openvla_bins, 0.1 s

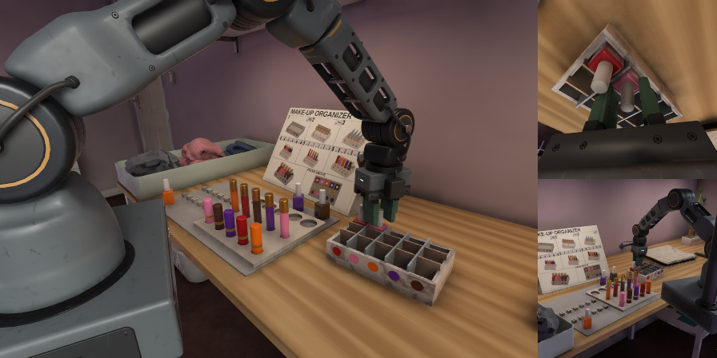R 234 77 583, 5 94 33, 97 -13 22, 30. Base. Camera 358, -5 -94 -33

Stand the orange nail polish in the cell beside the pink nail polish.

128 124 127 128 128 128 81 128 128 128
